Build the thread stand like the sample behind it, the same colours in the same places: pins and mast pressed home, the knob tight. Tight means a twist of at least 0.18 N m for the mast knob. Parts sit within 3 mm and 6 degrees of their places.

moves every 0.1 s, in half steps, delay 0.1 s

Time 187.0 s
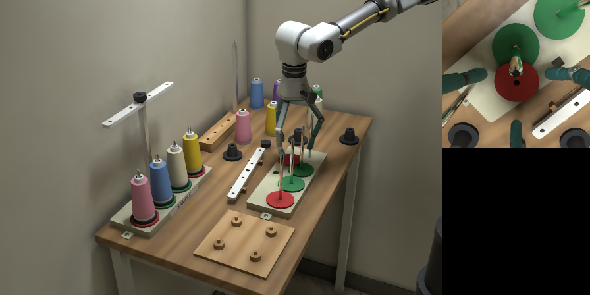C529 R538659531500600500400500510080t500453700i540523700m460523699e622559557

R500546500
R501540499
R501528499
R500516497
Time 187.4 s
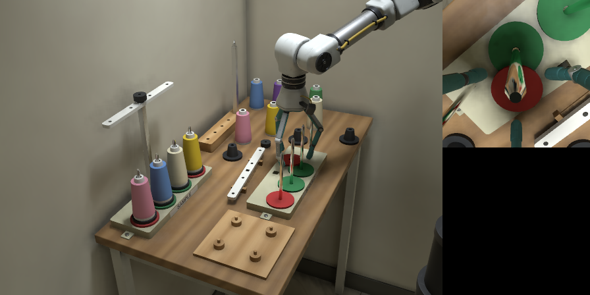C529 R538667531500600500400500510080t500453700i540523700m460523699e620562556

hold
hold
Rt500503500i497499500m502498500
Rt500508500i492496500m507496500
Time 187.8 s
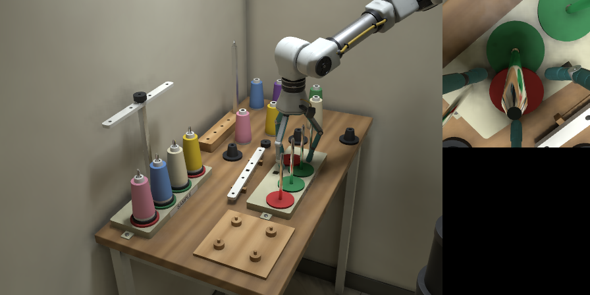C529 R538668531500600500400500510079t500454700i540523700m460523700e620563556

Rt500512500i489494500m510494500
Rt500501500i498499500m502499500
Rt500505499i494496499m507496499
Rt500508498i489494498m511494498
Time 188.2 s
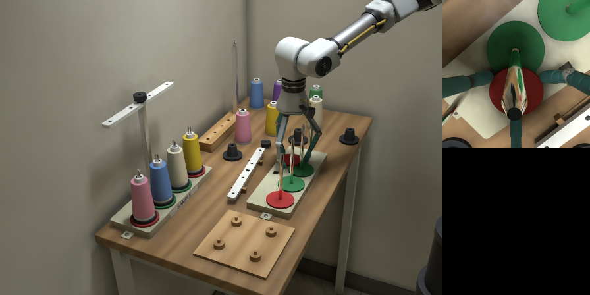C529 R538668531500600500400500510066t500460700i534520700m465520700e620563556

hold
Rt500509499i489494498m511494498
hold
Rt500508499
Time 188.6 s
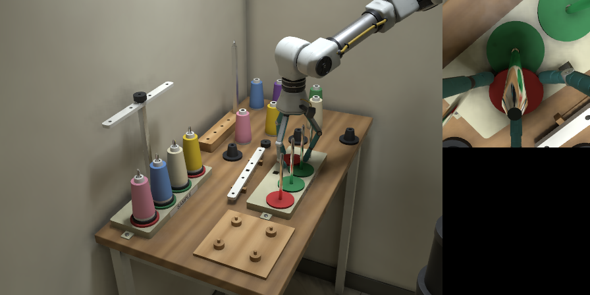C529 R538668531500600500400500510062t500463699i533518699m467519699e620563556

Ri489494498
Rm507496499
hold
Rt500506499i492495498m505497499
Rt500502500i497498500m502499500
Rt500499500i501500500m499500500
Rt500499500i501501500m499501500
